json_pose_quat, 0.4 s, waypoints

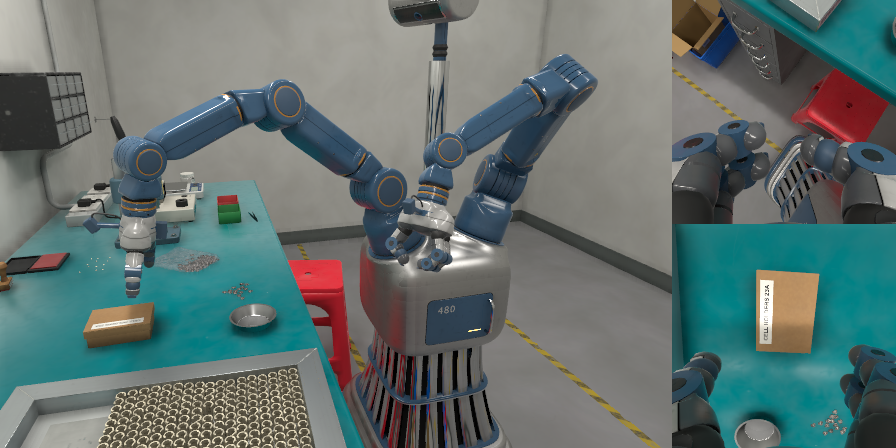R 225 -728 128, 0 -16 -99, -100 -3 1, 108, tips 0 -66 116, 15 65 117, -16 64 117. L 348 -213 139, 29 -37 -88, -79 -62 0, 25, tips 0 25 108, 15 -23 109, -16 -23 109. Camera 1087 -560 486, -92 24 -32, 25 97 -1
{"right": {"position": [0.225, -0.728, 0.128], "rotation": [0.059, 0.714, -0.695, 0.055], "gripper": 0.108, "thumb": [0.000, -0.066, 0.116], "index": [0.015, 0.065, 0.117], "middle": [-0.016, 0.064, 0.117]}, "left": {"position": [0.348, -0.213, 0.139], "rotation": [0.107, 0.873, -0.425, 0.216], "gripper": 0.025, "thumb": [0.000, 0.025, 0.108], "index": [0.015, -0.023, 0.109], "middle": [-0.016, -0.023, 0.109]}}

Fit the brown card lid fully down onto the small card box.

{"right": {"position": [0.224, -0.705, 0.152], "rotation": [0.089, 0.712, -0.692, 0.081], "middle": [-0.016, 0.065, 0.117]}, "left": {"index": [0.015, -0.024, 0.109], "middle": [-0.016, -0.022, 0.109]}}
